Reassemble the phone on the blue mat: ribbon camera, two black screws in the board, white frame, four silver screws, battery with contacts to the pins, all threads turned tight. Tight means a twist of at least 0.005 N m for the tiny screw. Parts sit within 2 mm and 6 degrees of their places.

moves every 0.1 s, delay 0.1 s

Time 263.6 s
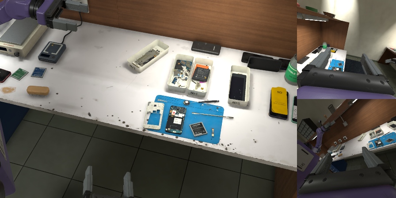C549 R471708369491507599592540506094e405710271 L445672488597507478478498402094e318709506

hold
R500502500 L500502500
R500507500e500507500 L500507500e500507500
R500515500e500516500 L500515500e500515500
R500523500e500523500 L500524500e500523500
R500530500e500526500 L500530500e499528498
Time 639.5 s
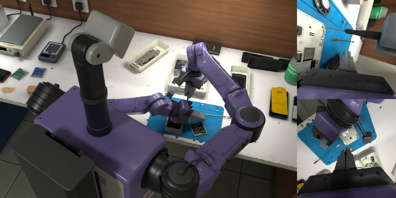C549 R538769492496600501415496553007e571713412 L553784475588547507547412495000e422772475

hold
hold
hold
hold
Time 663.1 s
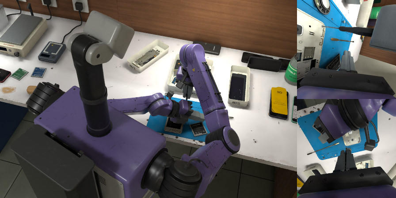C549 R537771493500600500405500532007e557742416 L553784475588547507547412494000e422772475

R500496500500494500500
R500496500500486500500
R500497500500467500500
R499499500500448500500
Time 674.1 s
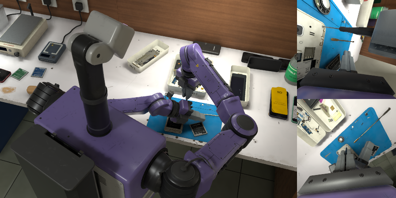C549 R536771492500600500563500422007e567725414 L553784475588547507547412495000e422772475

R500504501500573500500
R500504501500573500500
R500505501499573500500e490520501
R500505501500573501500e489522501
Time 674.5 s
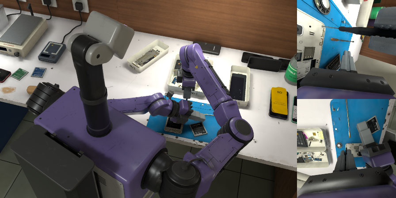C549 R536771492500600500479500402007e565730415 L553784475588547507547412494000e422772475

R501505501500573501500
R501505501500573501500
R501505501500573501500
R501505500500573500500
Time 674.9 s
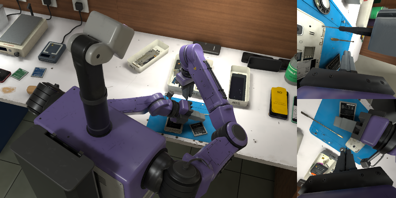C549 R536771492500600500411500454007e561737415 L553784475588547507547412494000e422772475

R501505500500569500500
R501505500500548500500
R500505500500525501500
hold
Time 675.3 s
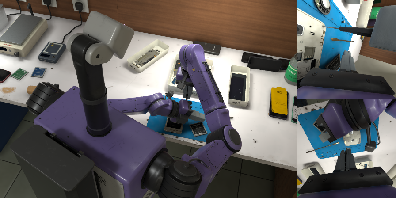C549 R537771492500600500406500533007e558741415 L553784475588547507547412494000e422772475

hold
hold
R500501501499499500500
R500497501499498500500
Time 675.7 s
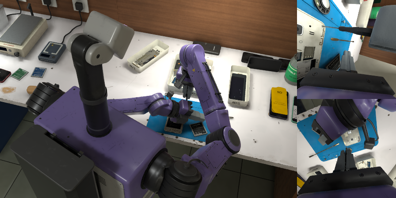C549 R537771492500600501408500540007e558742415 L553784475588547507547412494000e422772475

R500496500500493500500
R500495500500485500500
R500496499500466500500
R499498500500448500500
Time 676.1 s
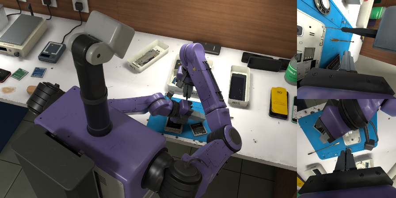C549 R537770493500600500404500529007e558741416 L553784475588547507547412495000e422772475

R499500500500434500500
R499500500500430500500
R499499500500429500500
R499499499500430500500
